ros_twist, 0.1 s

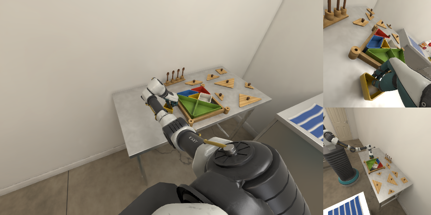R 493 -506 898, 0 0 -100, -37 -93 0, 1, tips 15 37 125, 24 52 126, 6 53 126, -10 40 66, -21 39 60. Base. Head -40 46. Camera 55 -56 1530, 53 -44 -72, -64 -77 0

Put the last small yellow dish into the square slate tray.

twist: {linear: {x: 0.000, y: 0.000, z: 0.000}, angular: {x: 0.00, y: 0.00, z: 0.00}}
gripper: {position: 0.000}
thumb: {thumb_x: 0.005, thumb_y: 0.061, thumb_z: -0.024}
index: {index_x: -0.005, index_y: -0.029, index_z: -0.010}
middle: {middle_x: 0.000, middle_y: -0.024, middle_z: -0.015}
ring: {ring_x: 0.000, ring_y: -0.001, ring_z: -0.015}
little: {little_x: 0.004, little_y: 0.000, little_z: -0.015}
cmd_vel: {linear: {x: 0.000, y: 0.000}, angular: {z: 0.00}}
head: {pan: 0.00, tilt: 0.00}
